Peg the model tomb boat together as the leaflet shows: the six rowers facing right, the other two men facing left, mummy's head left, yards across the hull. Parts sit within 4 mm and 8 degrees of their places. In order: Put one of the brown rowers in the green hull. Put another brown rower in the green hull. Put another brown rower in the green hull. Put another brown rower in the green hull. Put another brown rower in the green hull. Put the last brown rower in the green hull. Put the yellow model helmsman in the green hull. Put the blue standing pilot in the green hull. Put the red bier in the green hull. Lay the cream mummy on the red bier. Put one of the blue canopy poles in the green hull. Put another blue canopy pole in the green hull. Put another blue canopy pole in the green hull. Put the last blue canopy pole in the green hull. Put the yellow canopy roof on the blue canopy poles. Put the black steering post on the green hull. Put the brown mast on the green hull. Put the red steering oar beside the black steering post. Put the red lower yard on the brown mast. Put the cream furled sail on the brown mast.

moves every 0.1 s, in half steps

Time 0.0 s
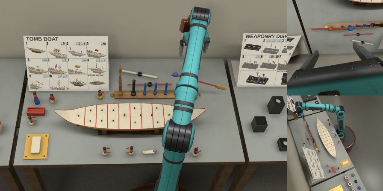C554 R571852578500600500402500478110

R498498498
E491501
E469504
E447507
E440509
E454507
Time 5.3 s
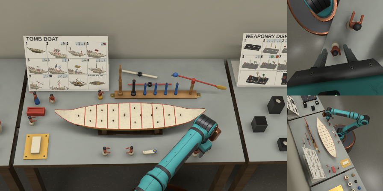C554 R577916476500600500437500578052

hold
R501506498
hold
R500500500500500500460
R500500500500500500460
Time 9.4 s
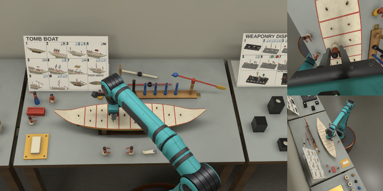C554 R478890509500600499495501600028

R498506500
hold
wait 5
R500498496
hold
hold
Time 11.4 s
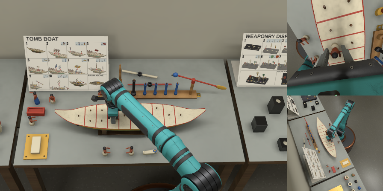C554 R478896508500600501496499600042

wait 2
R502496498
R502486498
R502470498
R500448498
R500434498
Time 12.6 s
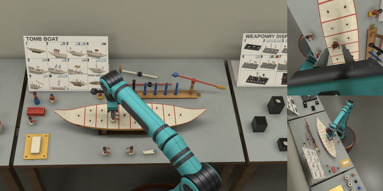C554 R478882508501600501496499600043

R490478454500498500500
R488496451
R490506458
R490516457
R488524449
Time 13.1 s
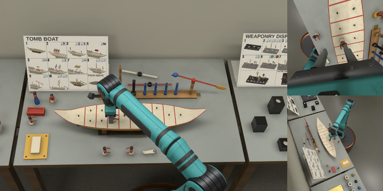C554 R475880499501600501495499600052

R483534431
R482538421498498502500
R484536425
R485530437
R489524451500498500500
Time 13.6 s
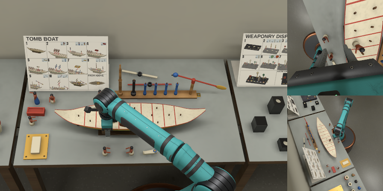C554 R472888486500600501494499600052

R490522457
R491534455
R489548449
R489556455498498500500
R492554467
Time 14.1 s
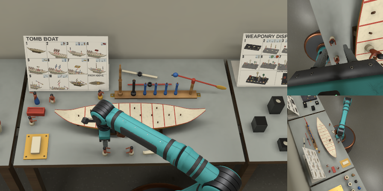C554 R470896477501600501493499600052

R497544484
R499530492
R500518496
R500510498
hold
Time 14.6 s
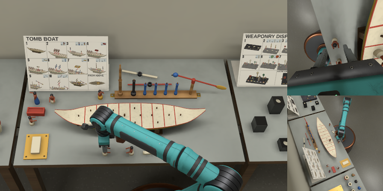C554 R469902475501600500493500600052

hold
R500498498
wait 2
R500512498500500502500
R500530496
R500554496
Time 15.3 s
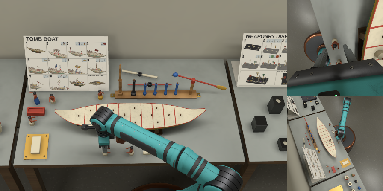C554 R469904475500600500493500600052

R500570496
R500568498
R500556498
R500534498
hold
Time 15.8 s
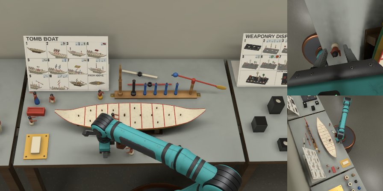C554 R469916475500600500493500600052

hold
R500500500
R500500500500500500460
R500500500500500500460
R500498498500500500460
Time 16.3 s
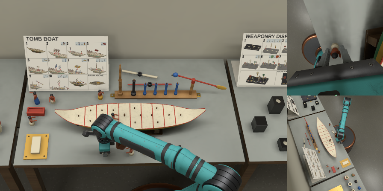C554 R469917475500600500493500600029

R500498498500500500490
R500496498500500500490
R500484498500500500490
R500466498
R500430500
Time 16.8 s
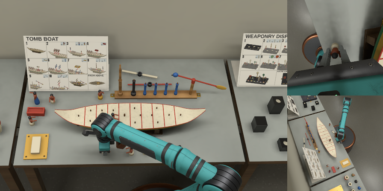C554 R469914475500600500493500600028

R500400504
R499384516500502500500
R498388528
R495414538500502500500
R493442544
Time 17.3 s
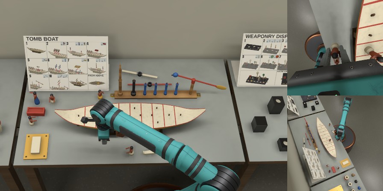C554 R469894479499600500494500600028

R493468544
R493480544
R490484558502502500500
R487482575
R487484579
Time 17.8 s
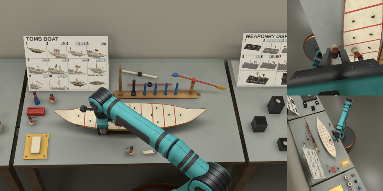C554 R467890491499600500495500600028

R490484572500502500500
R493488556
R494490546
R494496548502502500500
R492500552
